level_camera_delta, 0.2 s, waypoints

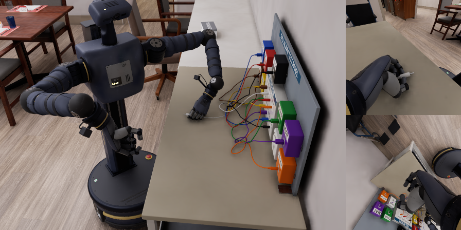R -118 634 764, 97 23 8, -23 97 -4, 14, tips 17 27 106, 17 67 108, 6 44 75, -10 40 66, -21 39 59. L 49 943 1340, -51 84 16, 30 0 95, 1, tips 18 -34 106, 19 -56 108, 6 -44 73, -10 -40 65, -21 -40 59. Base. Camera 941, -2 57 82, 100 4 0

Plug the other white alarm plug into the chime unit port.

R500500500500500500501t500500500i500500500m500500501r500500499l500500500 L500500500500500500499t501487493i502512494m500500497r500500497l500500498 B500500500
